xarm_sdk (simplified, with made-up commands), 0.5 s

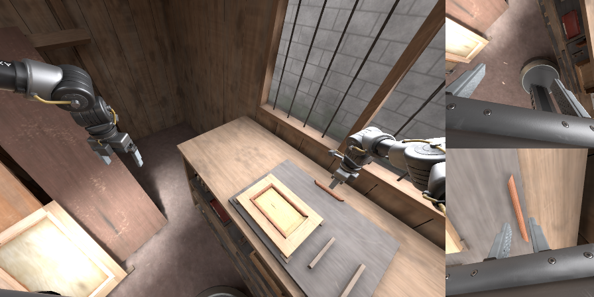R 613 -478 85, 0 0 -100, 68 -73 0, 30. L 495 393 300, 0 0 -100, 0 -100 0, 110. Base. Camera 132 7 758, 71 6 -70, 8 -100 0
right.set_servo_cartesian([613.3, -478.2, 85.5, -179.9, -0.2, 43.0])
right.set_gripper_position(231)
left.set_servo_cartesian([495.2, 393.3, 300.5, 180.0, 0.0, 0.0])
left.set_gripper_position(850)
base.move(0.0, 0.0, 0.0)

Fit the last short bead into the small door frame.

right.set_servo_cartesian([612.6, -476.2, 55.1, -179.9, -0.2, 43.1])
left.set_servo_cartesian([495.1, 393.4, 300.5, 180.0, 0.0, 0.0])
